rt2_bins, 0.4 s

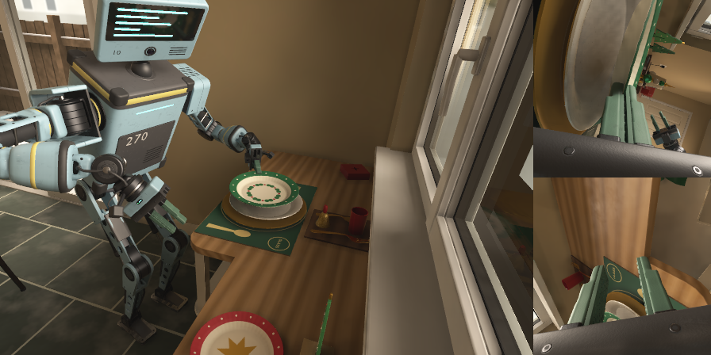R 530 -294 188, 62 35 -71, -61 -35 -71, 31. L 439 270 91, 64 -71 -29, 20 -21 96, 0. Base. Camera 1052 -787 670, -43 79 -44, 86 50 5

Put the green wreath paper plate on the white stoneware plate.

0 128 128 128 128 128 128 183 131 126 121 130 129 128 255 128 128 128
